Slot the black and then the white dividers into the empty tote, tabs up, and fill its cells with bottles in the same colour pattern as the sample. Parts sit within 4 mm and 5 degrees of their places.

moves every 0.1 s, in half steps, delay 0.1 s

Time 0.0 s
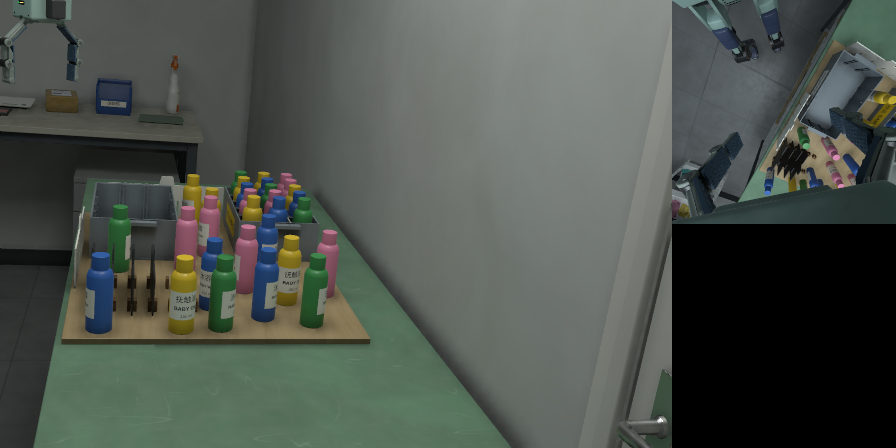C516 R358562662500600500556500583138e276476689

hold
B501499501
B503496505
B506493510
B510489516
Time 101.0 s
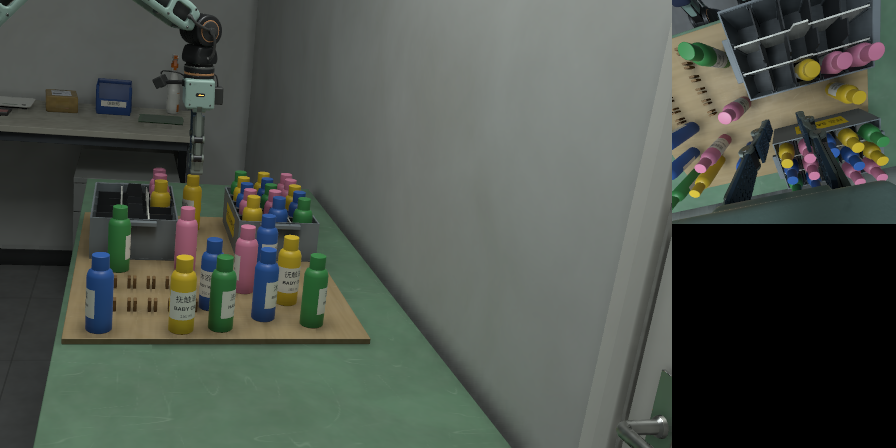C516 R437600682502600501477499597045e374496628

R586496442
R586500442500500496500
R587502443501502494500
R586504445501502494500
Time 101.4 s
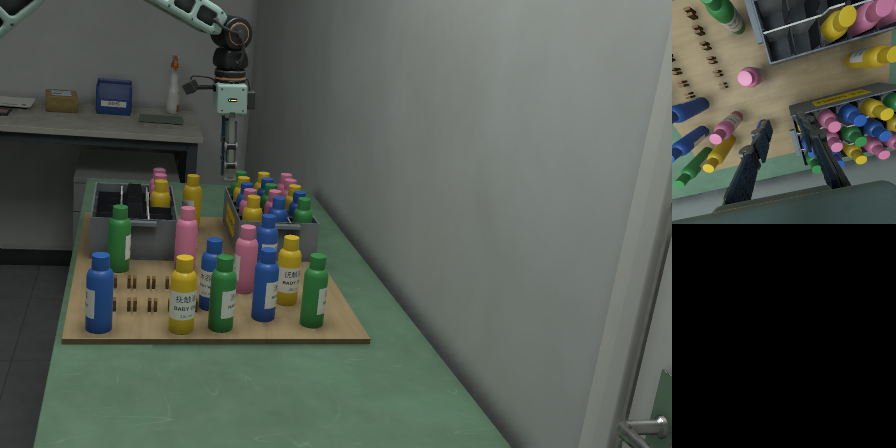C516 R456599669505600502477499597045e381502623

R583508444501500494500
R573516450
R554526462500500496500
R534530479
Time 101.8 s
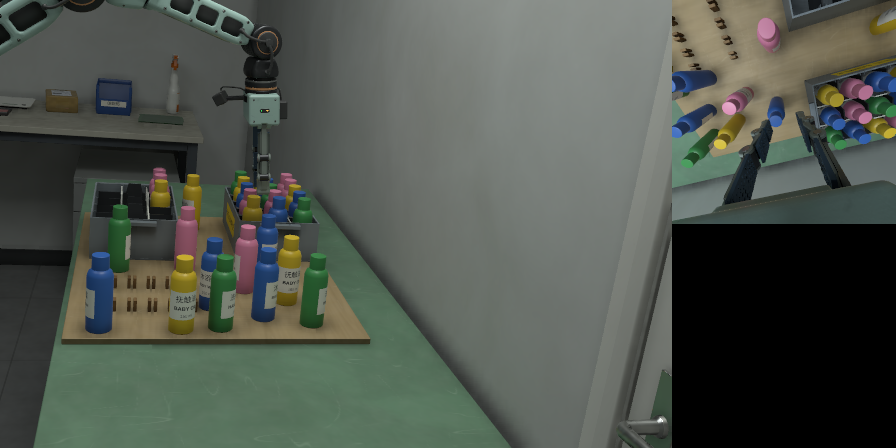C516 R474601656508600503477499597045e390511619

R516526492
R503518498
R498510501
R498504501
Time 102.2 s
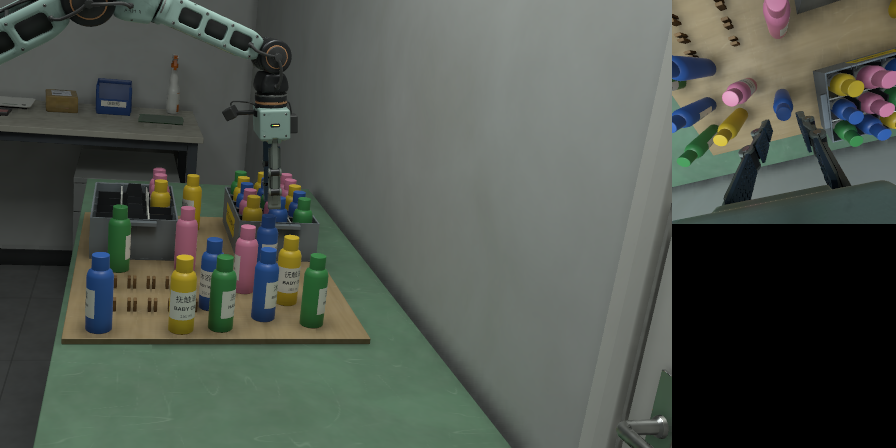C516 R479606653509600503477499597045e393515619

R500502500
hold
hold
R498512501
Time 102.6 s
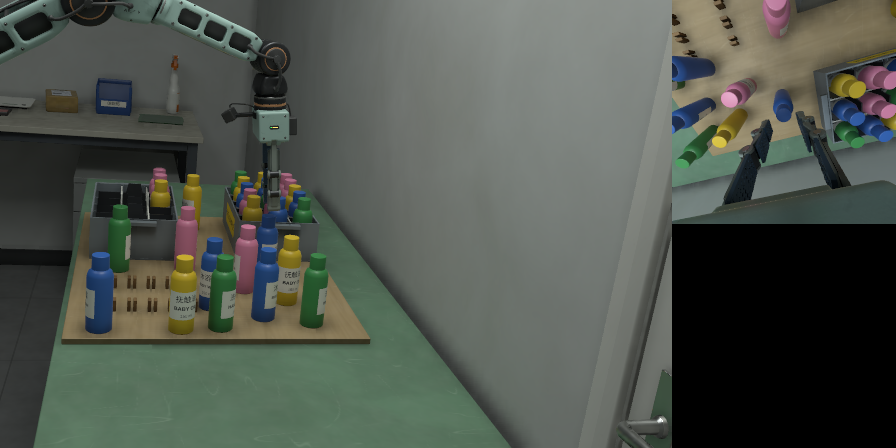C516 R479607653509600503477499597045e393515619

R498526501e507508493
R500534500
R500534500
R498528501
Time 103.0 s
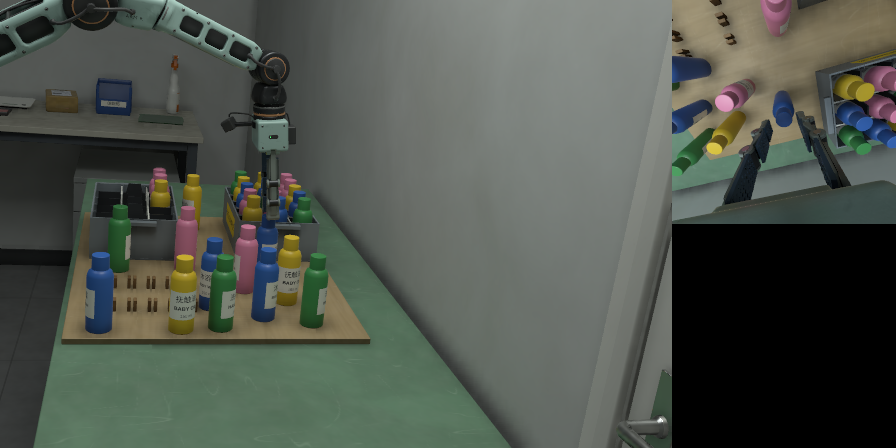C516 R478613653509600503477499597045e394517618

R498518501
R500510500
hold
R500502500
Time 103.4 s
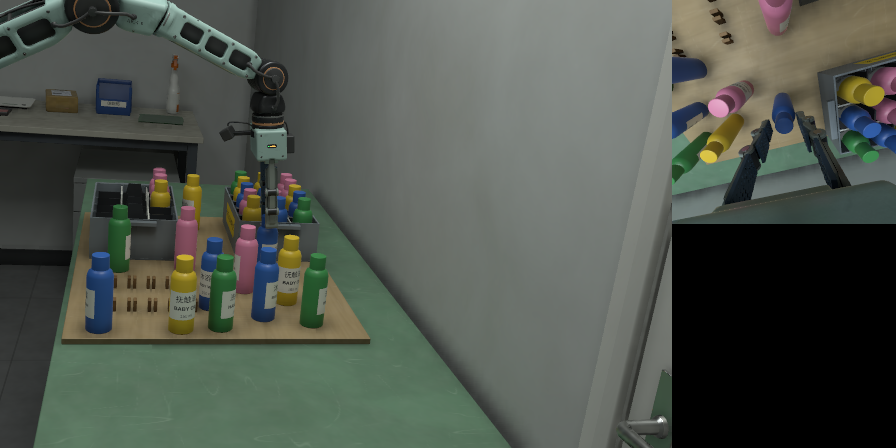C516 R478616653509600503477499597045e395518618

R500500500500500500460
R500500500500500500460
R500500500500500500460
R500500500500500500463
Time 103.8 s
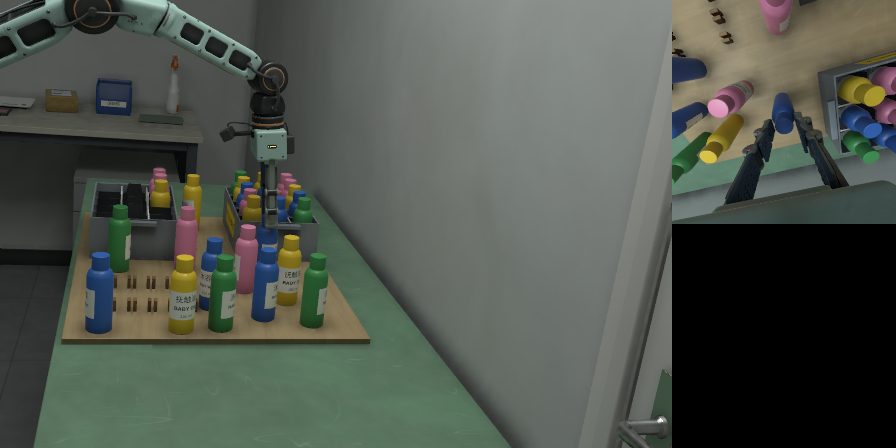C516 R478617654509600503477499597031e395518618

hold
hold
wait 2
R500482500
R498462501
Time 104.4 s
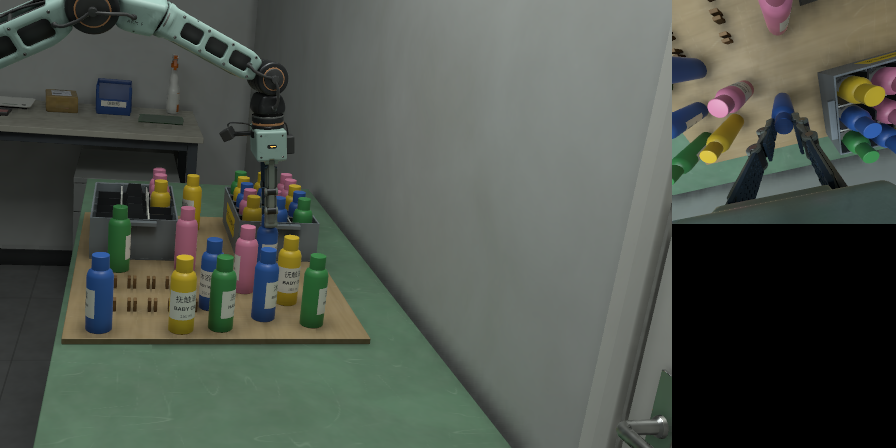C516 R478617654509600503477500597028e395518618

R492436503
R485418507
R469410515
R451416523
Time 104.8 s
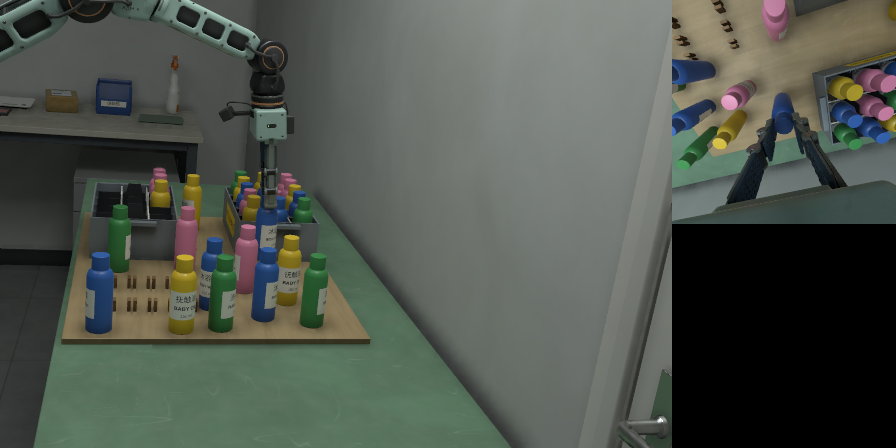C516 R477604654509600503477499597028e392512618

R435428531
R423442536
R417456540
R411464543
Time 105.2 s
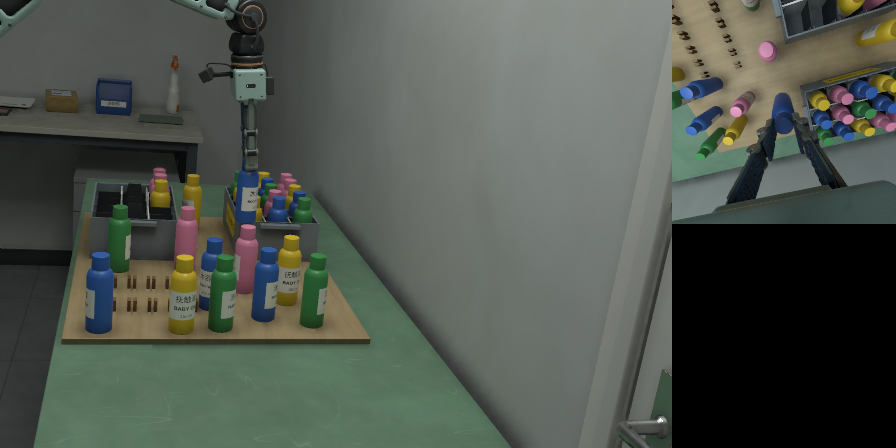C516 R463588661510599503477500597028e380499619

R410474544
R410482544
R408488545499500503500
R405492547
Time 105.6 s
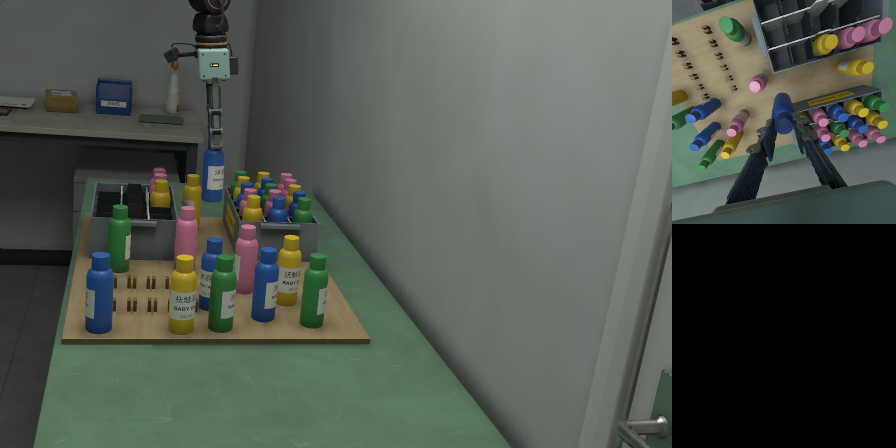C516 R444582671510599503477500597028e367489620

R408496545
R412500540498500501500
R435512531
R455522523
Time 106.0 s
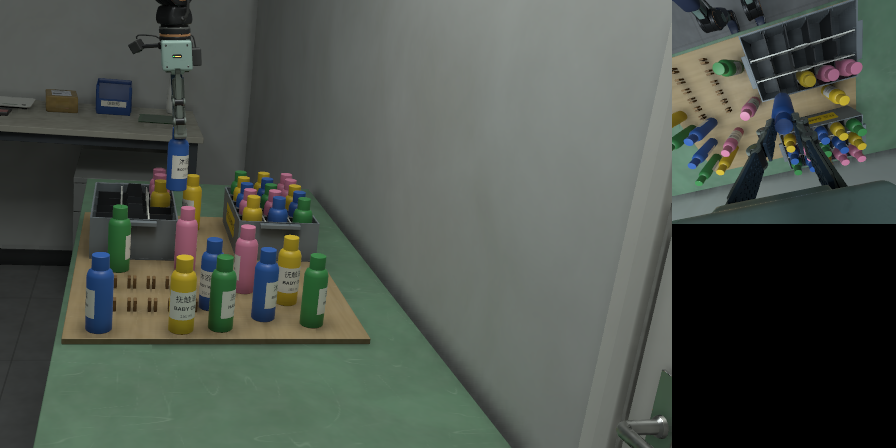C516 R424581681509600502478500597028e355483622

R480524510
R494520501
R499514498
hold
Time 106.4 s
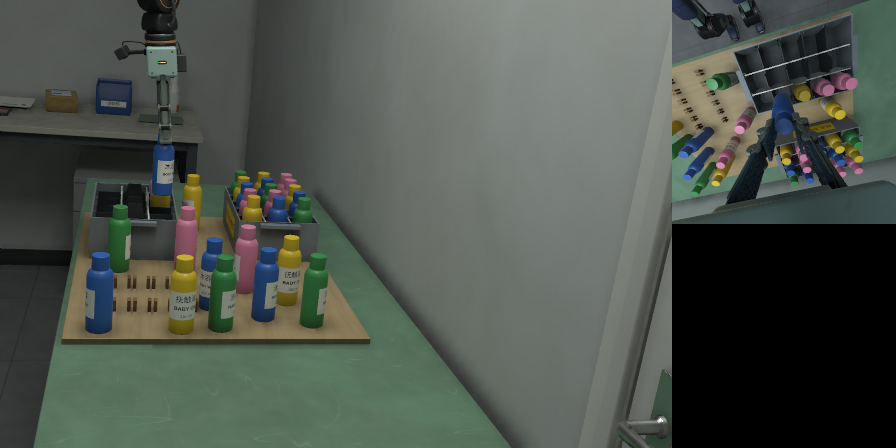C516 R417586684509600502477501597028e354483624

R500500500
R500500500
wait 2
R500514500502500499500
R501532502e514508496
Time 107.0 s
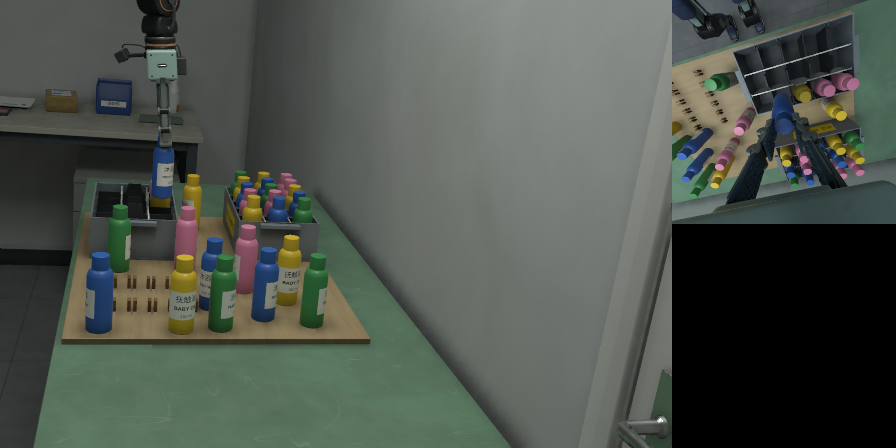C516 R417587684509600502477500597028e355483624

R500552500e524512501
R502568499e527516509
R500578500
R501576502
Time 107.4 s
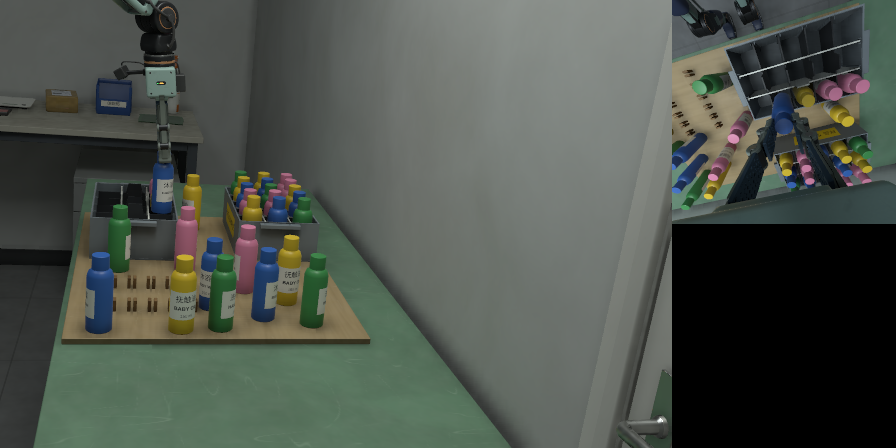C516 R418598684509600502478500597028e359486625

R501562502
R500550500
R497532499
R500518500
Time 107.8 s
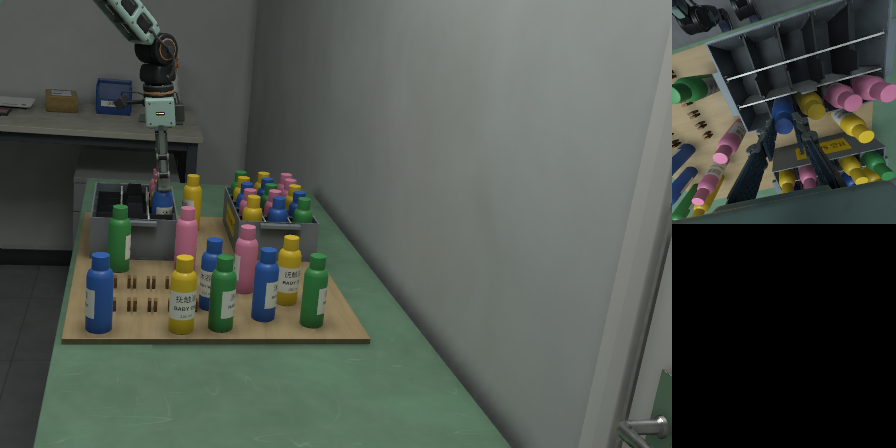C516 R418613684509600502478500597028e365490628

R500508500
R500504500
hold
R500502500
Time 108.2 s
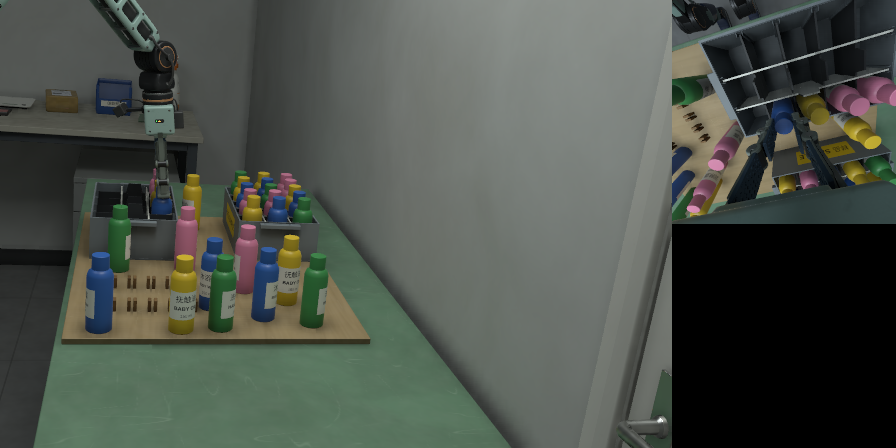C516 R418615684510600502477500597028e366491629

hold
hold
R500500500
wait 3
R500500500500500500510
hold
R500502500
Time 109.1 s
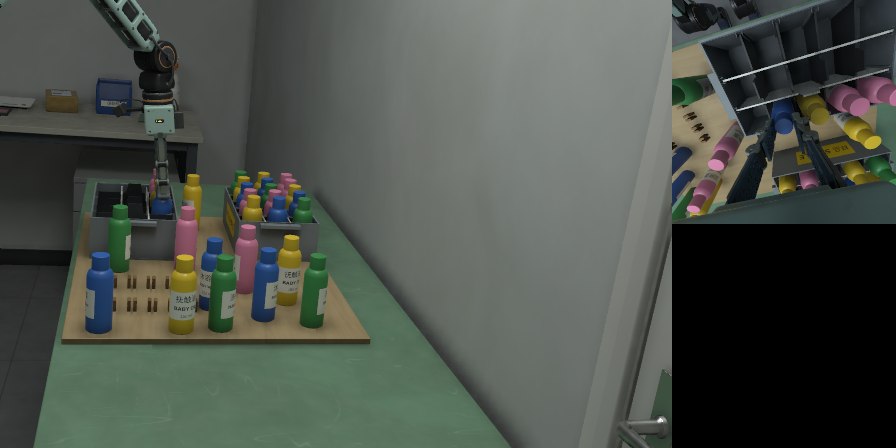C516 R418615684510600502477500597034e366491629

hold
R500500500501500502500
R500498500
R500492500
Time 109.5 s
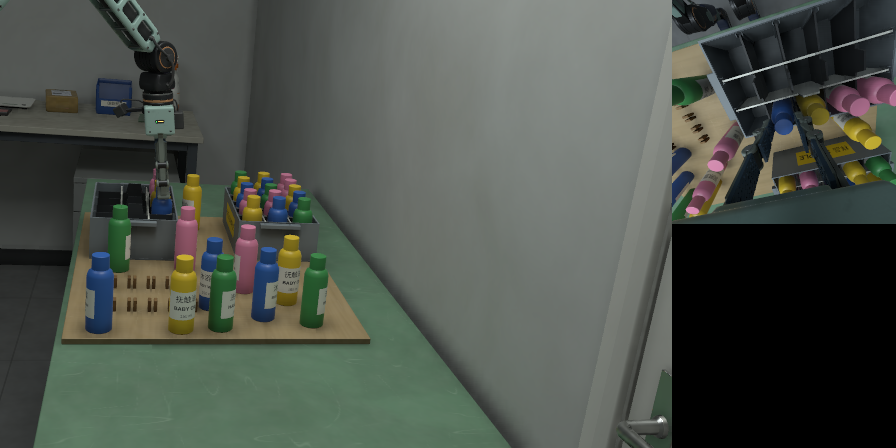C516 R418615684509600503478499597038e366491629

R500478500
R502462492
R510448475
R522444456500500500506
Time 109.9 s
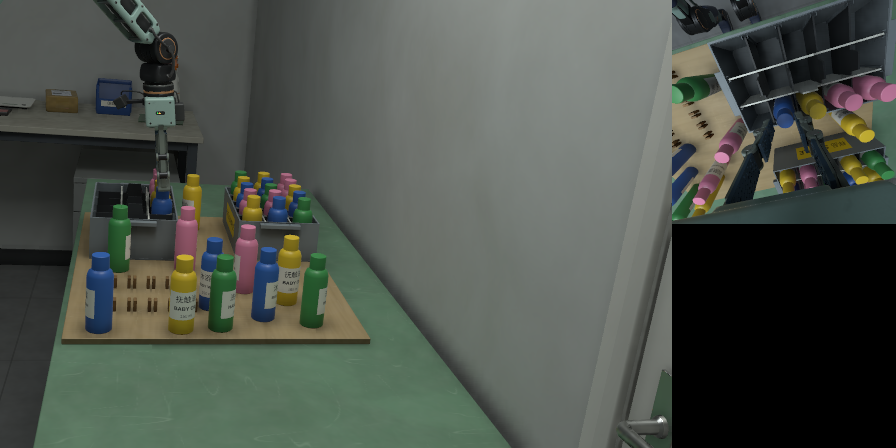C516 R418609683509600503477499597038e364489627

R533454432499500503500
R542470415
R543482410499500503500
R544490407498500504500
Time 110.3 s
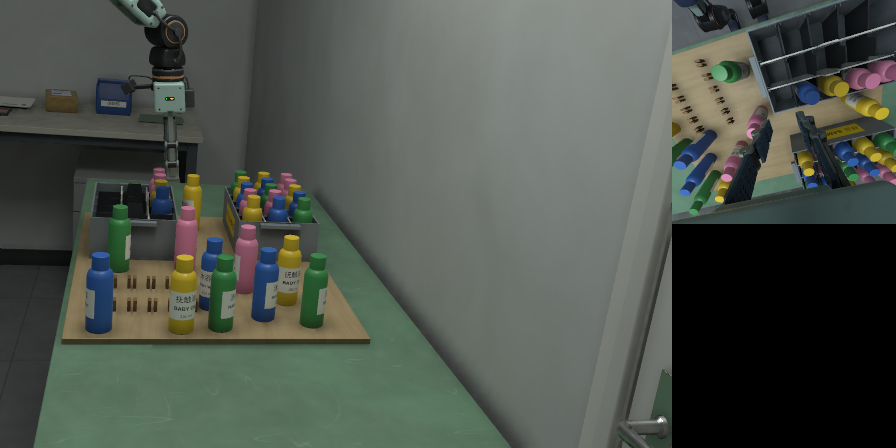C516 R426600667508600503477499597044e361486619

R545494409
R545498409499500503500
R544498407499500503500
R544498407
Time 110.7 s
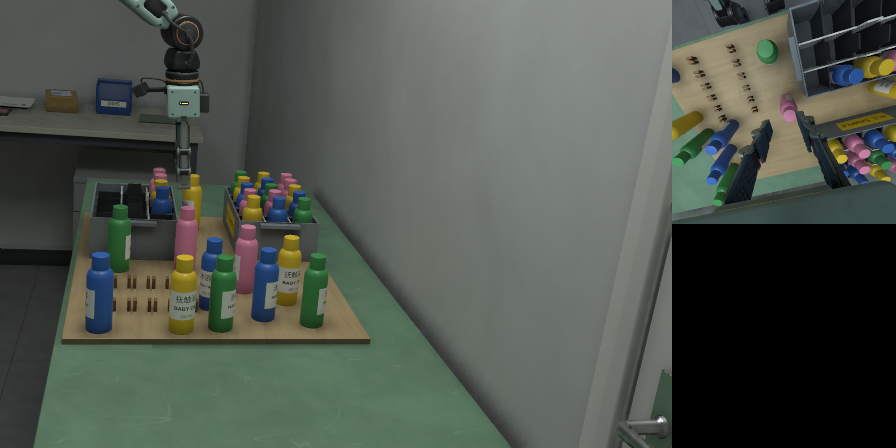C516 R435599646505600503477498597044e362486612

R543500410497500502500
R545502409498500504500e526516463
R545502409
R547502405498500501500
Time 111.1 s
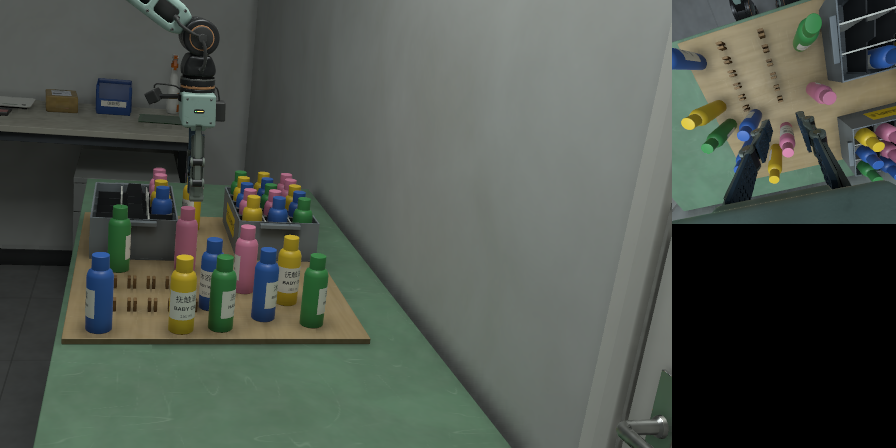C516 R445599626503600502477498597044e366488604

R544502407498500501500
R545504406499502503500
R545506406499502503500
R543508410497500502500
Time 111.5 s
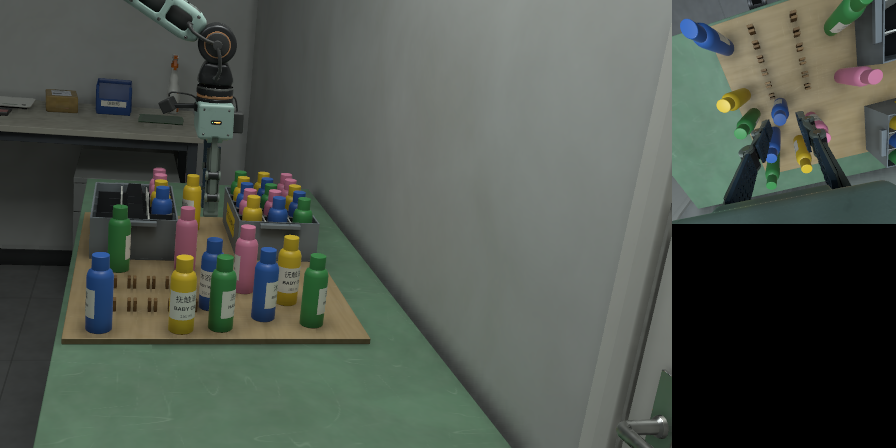C516 R454600605500600502478498597044e373493596

R541510414497500502500
R539514419
R530520439500500500500
R518522461
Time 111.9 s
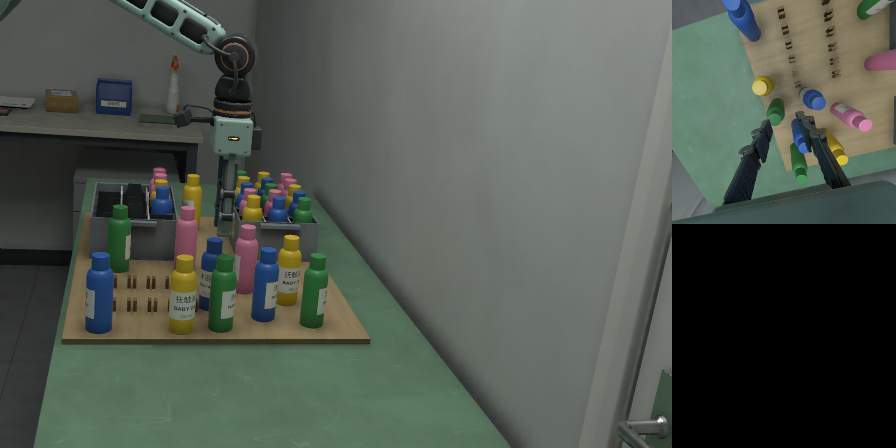C516 R463603586499600501478499597044e380501589

R508522483
R502518496
R501510502
R501504502
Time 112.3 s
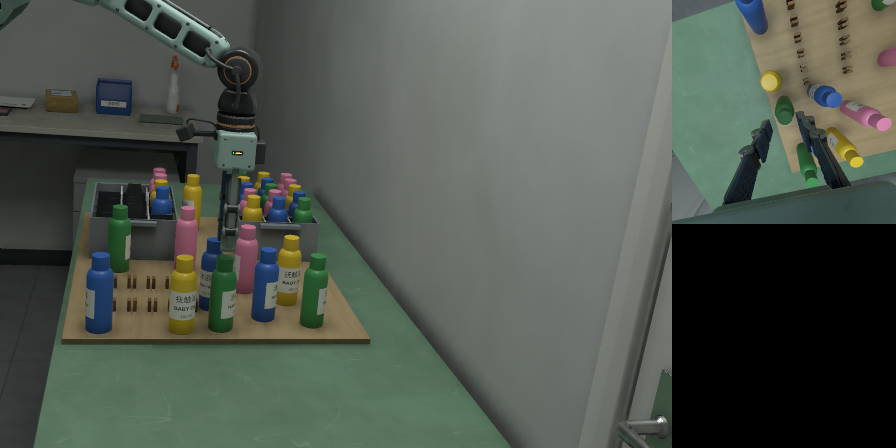C516 R464607583499600501478499597044e383505586

R500502500
hold
hold
R501512502
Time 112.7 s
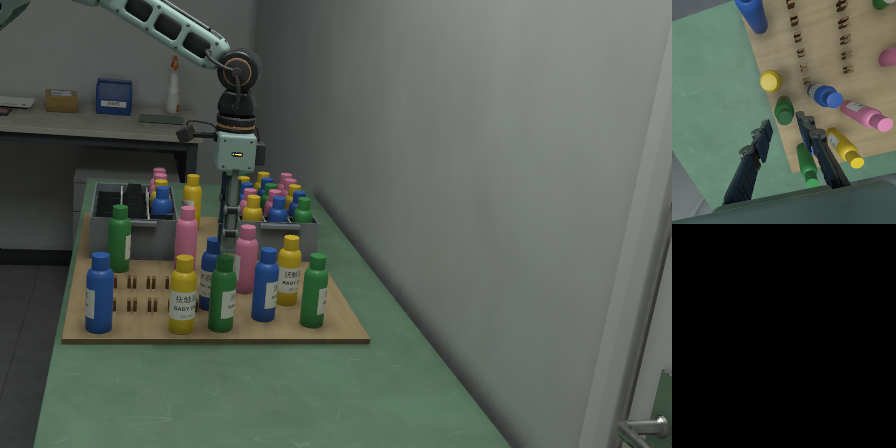C516 R464607583499600501478499597044e383505586

R501524502498498501500
R501532502
R501534502
R500528500
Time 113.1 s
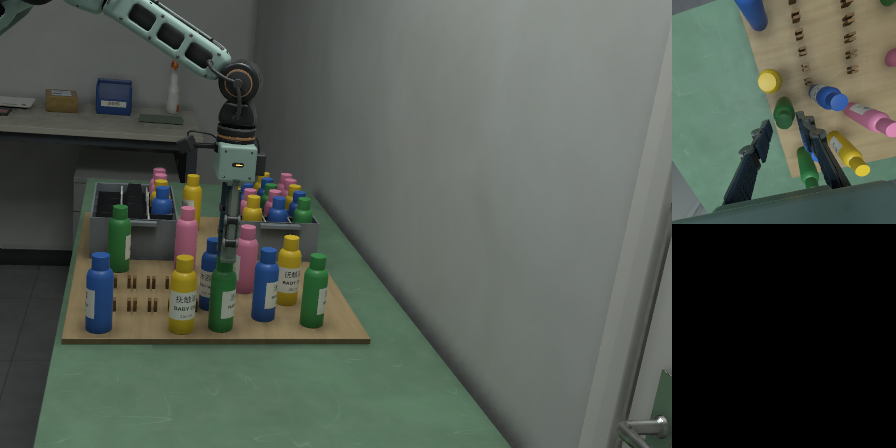C516 R465613583498600500477499597044e385507587

R500520500
R500512500
R500506500
hold
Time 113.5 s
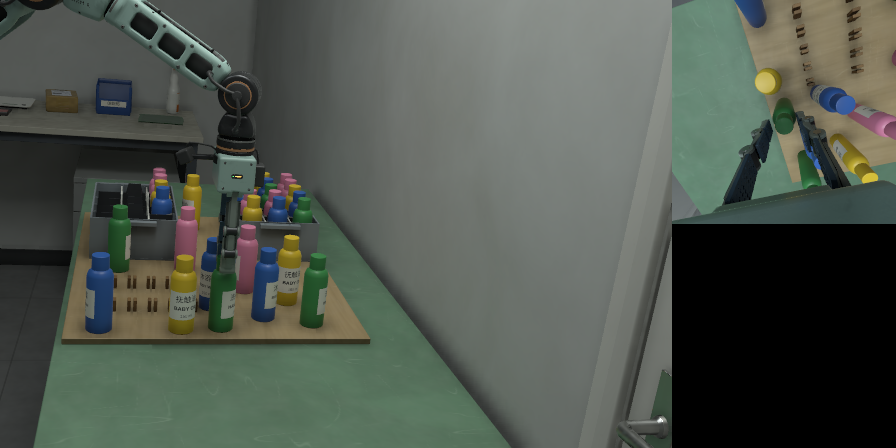C516 R465617583498600500477499597044e386509586

hold
R500500500500500500460
R500500500500500500460
R500500500500500500460
R500498500500500500467
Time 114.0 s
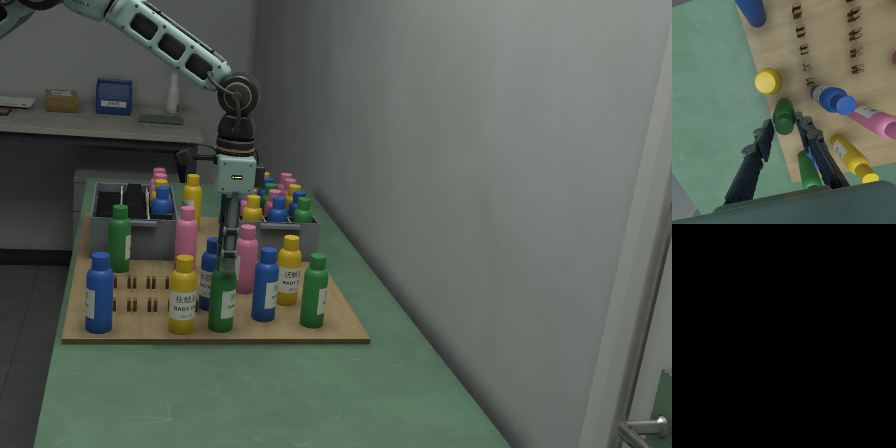C516 R465617583498600500477499597033e386509586

hold
hold
hold
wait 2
R500482500e493496493
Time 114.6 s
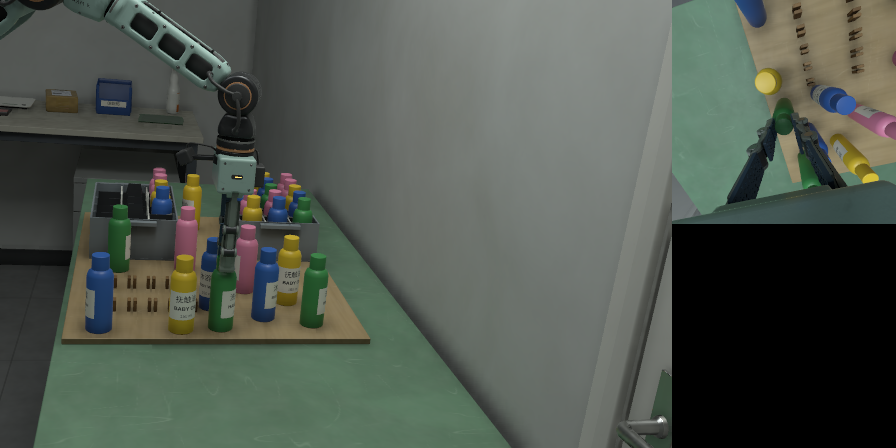C516 R465617583498600500477499597027e386509586

R500460500
R498432501
R497412507
R491400512
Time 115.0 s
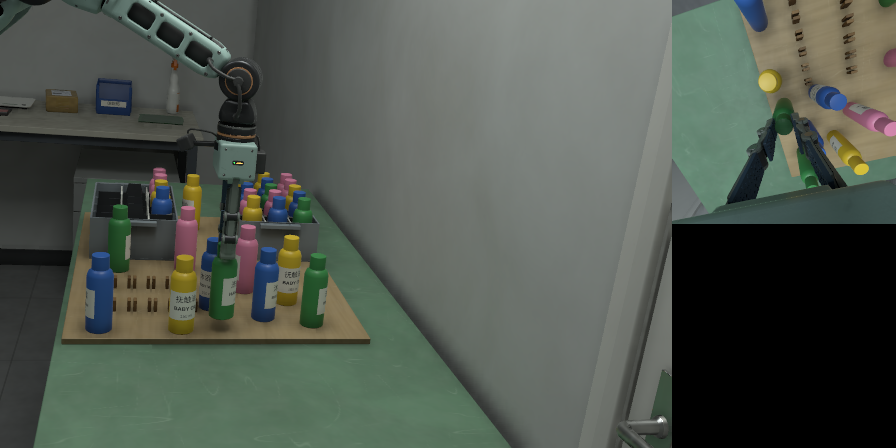C516 R465611583498600500477499597027e384506586

R488398522
R481406538
R473418555
R463438573
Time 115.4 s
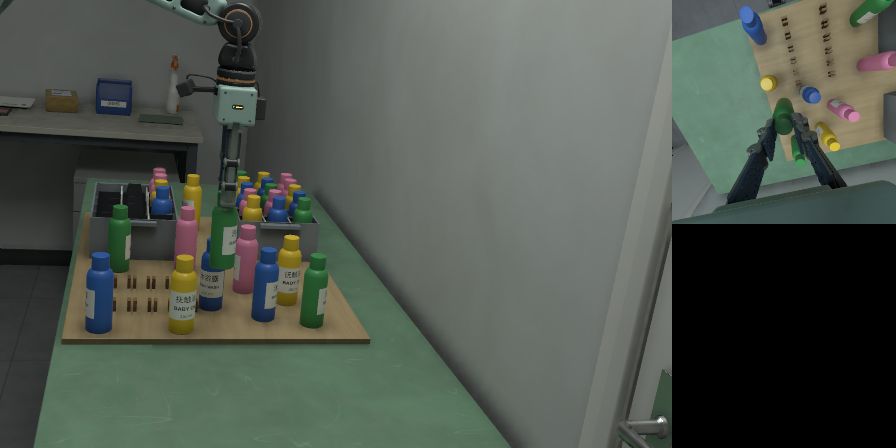C516 R462587588499600500477499597027e377498590

R456458584
R453478591
R452494593
R451500596
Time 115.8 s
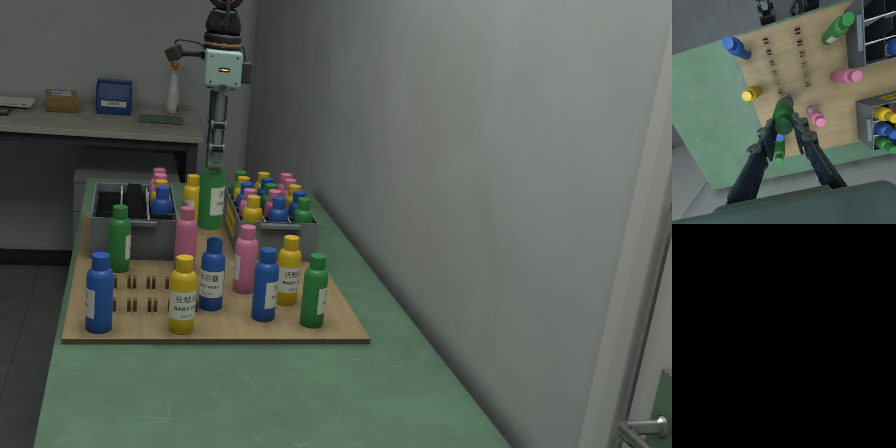C516 R453577606499600500477500597027e368490598

R451500596
R450500597
R450502594
R452504593
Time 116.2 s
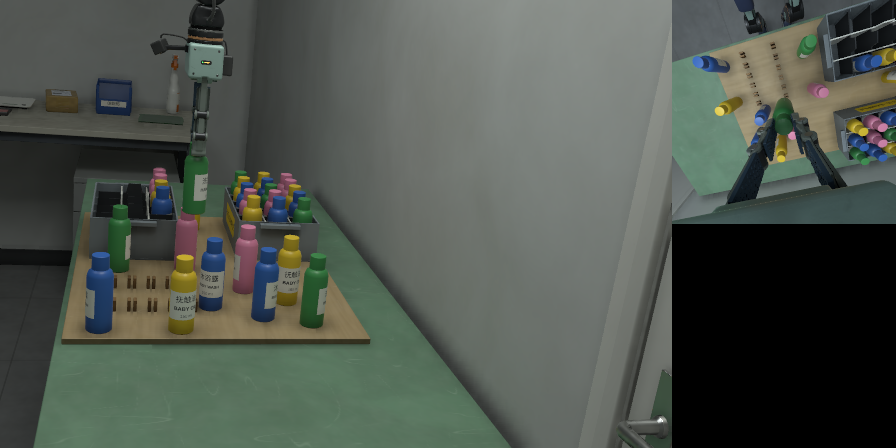C516 R442577627499600500477500597027e361485605

R450504594
R452504593e489496521
R450508594500502500500e495498522
R454512592
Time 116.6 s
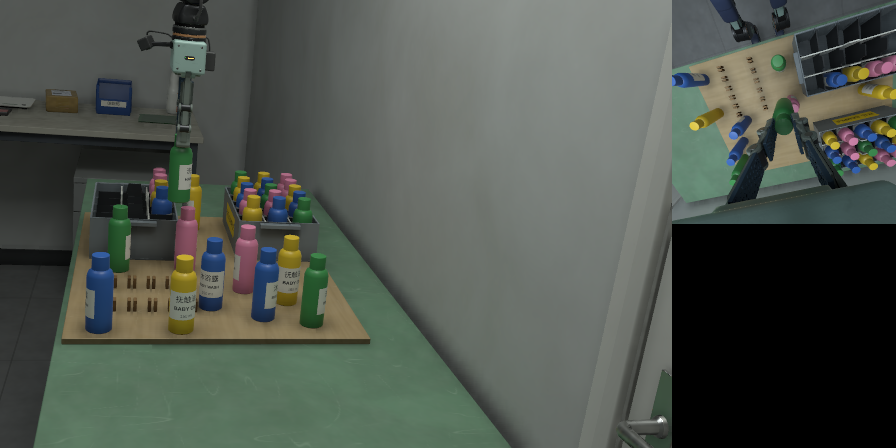C516 R432578648499600500477500597027e357483611

R453516588
R464522567
R476528548
R489526523
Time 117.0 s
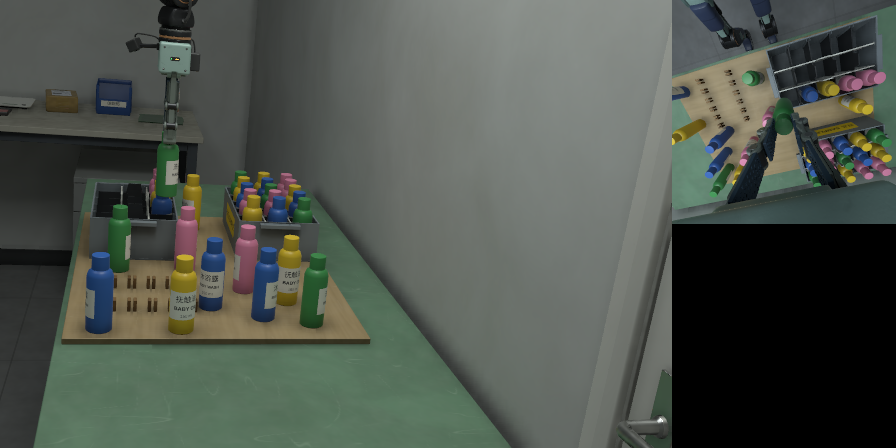C516 R422582667499600499478501597027e357484617

R497518507
R500510500
R501506497
hold
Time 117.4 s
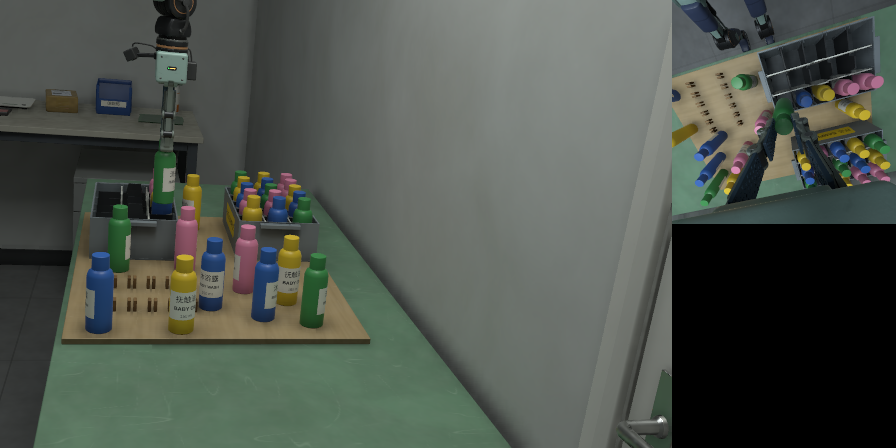C516 R421587670499600499478500597027e359484618

R500500500
hold
hold
R500514500
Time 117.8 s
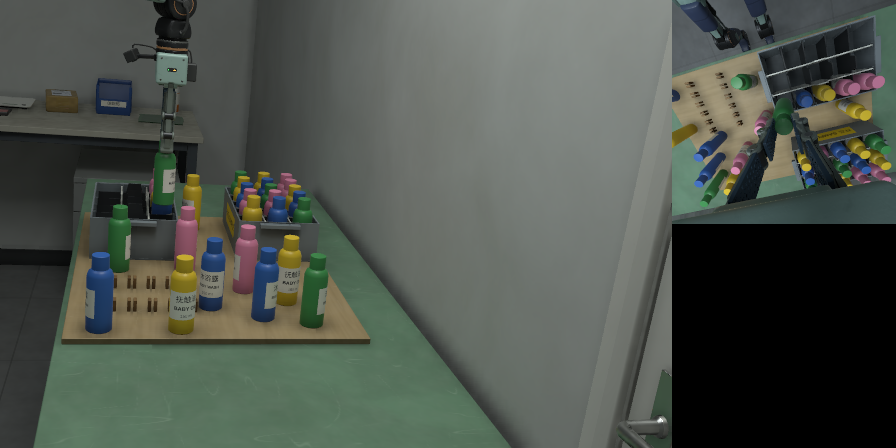C516 R421587670499600499478500597027e359485618

R500532500
R500554500501500502500
R500568500
R500576500
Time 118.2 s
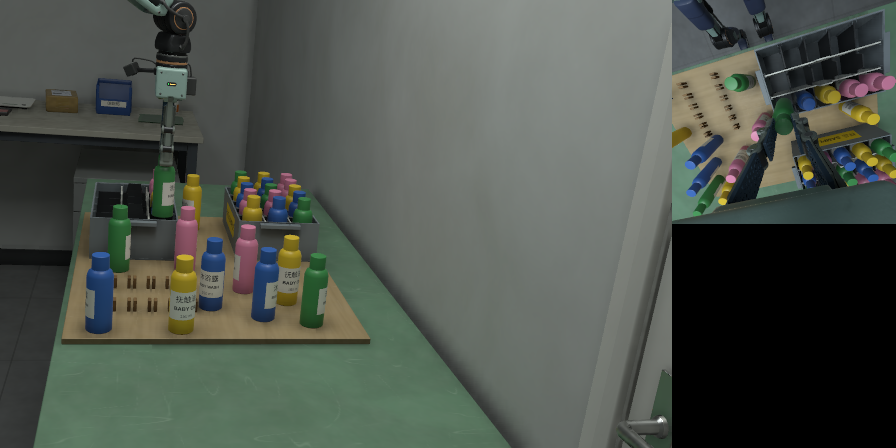C516 R421596670498600500478500597027e361486619

R500574500
R500564500
R500550500
R500532500
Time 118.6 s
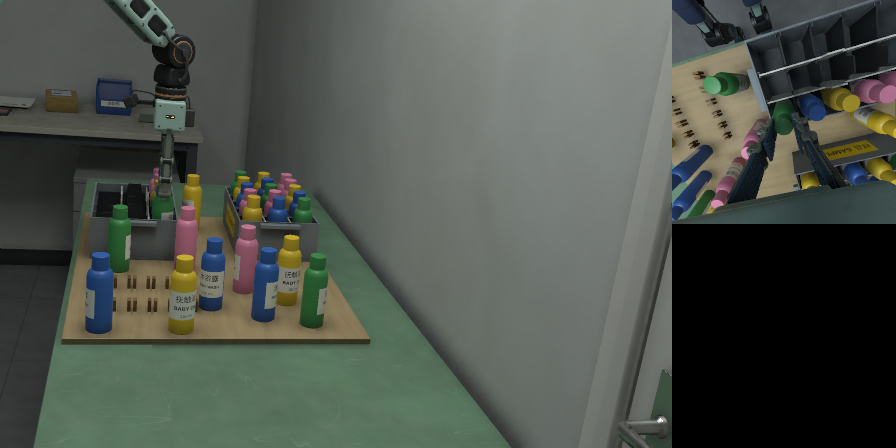C516 R421612670498600500478500597027e368491621

R500518500
R500508500
R499504498
hold
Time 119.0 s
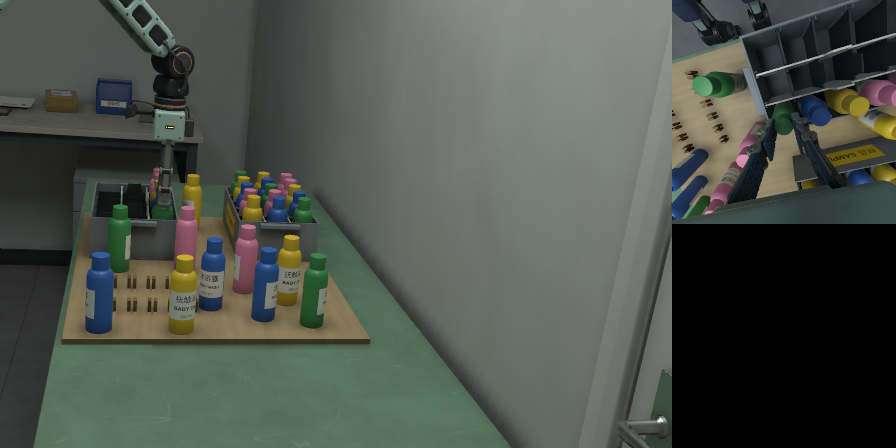C516 R421616670498600500478500597027e371492622

hold
R500502500500500500511
hold
R500500500
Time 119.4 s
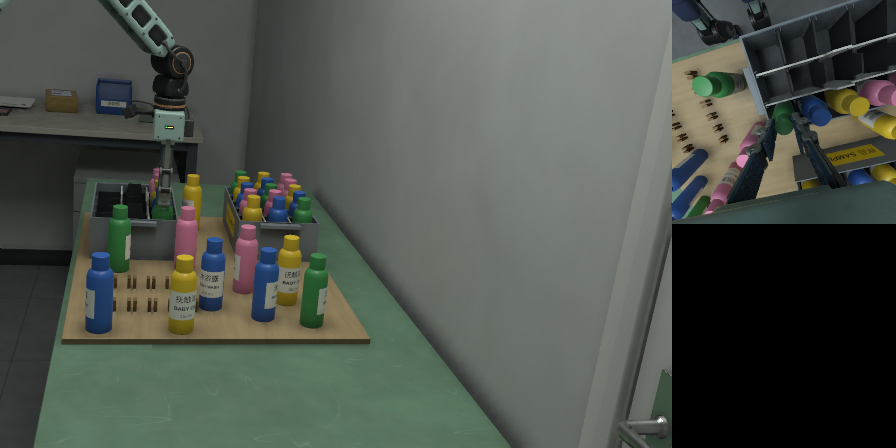C516 R421616670498600500478499597028e371492622

hold
hold
hold
R500496500
R500482500
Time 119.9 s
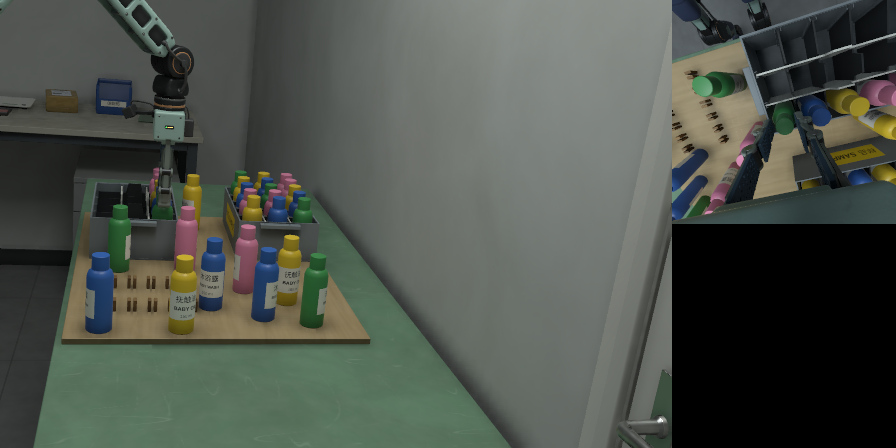C516 R421616670498600500478500597039e371492622

R499466503
R501446516
R505434535500500500506
R507444561e503506517
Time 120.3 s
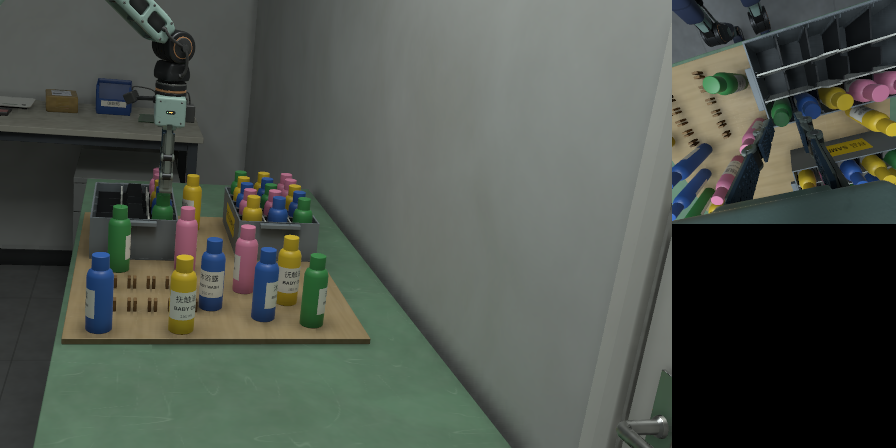C516 R421608671498600500478499597039e367490622

R511462585
R513482598
R514494602
R514500602501500497500
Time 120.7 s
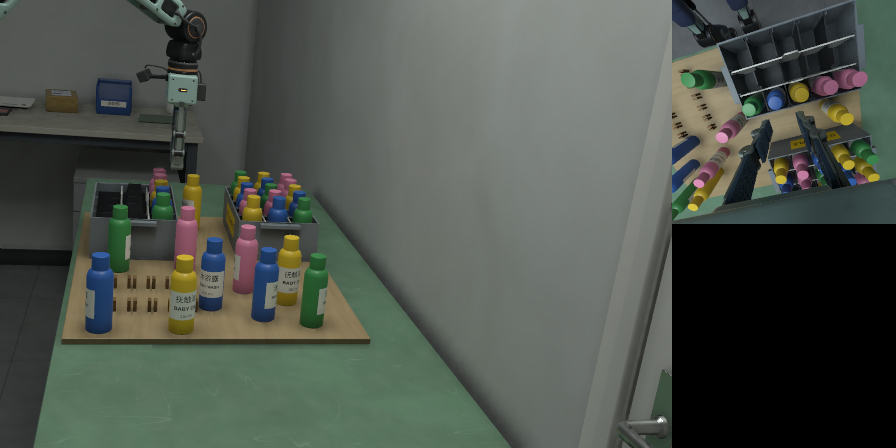C516 R424599691498600500478500597045e370494629

R513504600
R512508596
R514514590
R509522572
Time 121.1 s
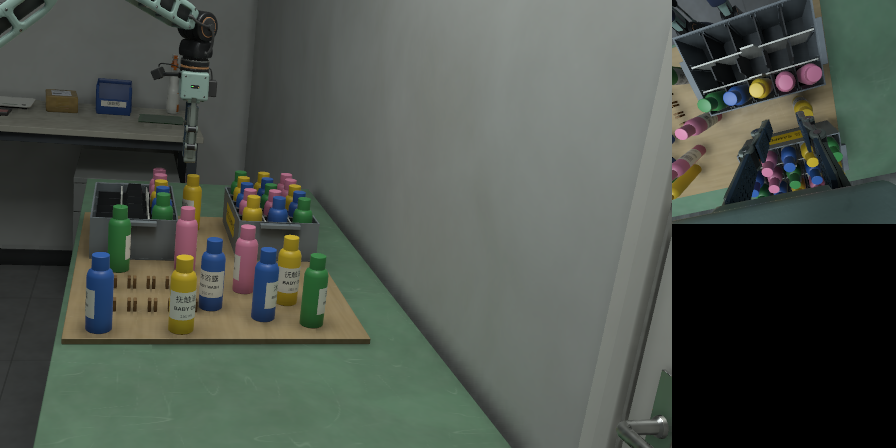C516 R427600713499600499478500597045e376505644

R506528548
R505526523
R503520508
R500512500
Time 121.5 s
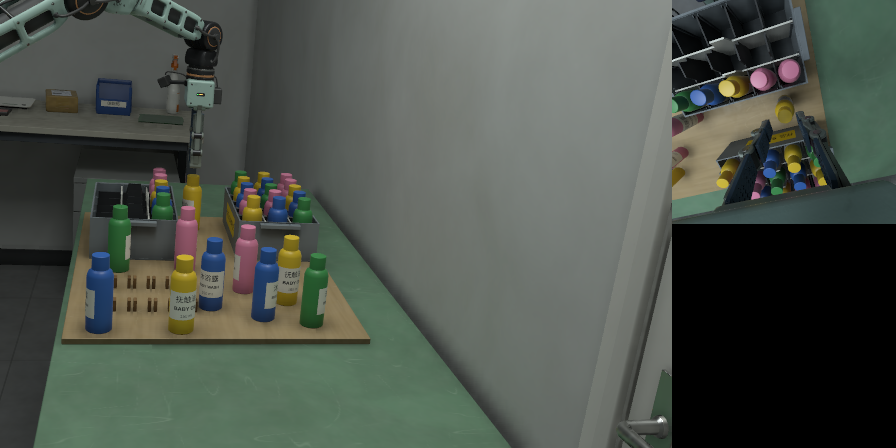C516 R429606722499600499478500597045e379515653

R499506498
R502502499
hold
hold
hold
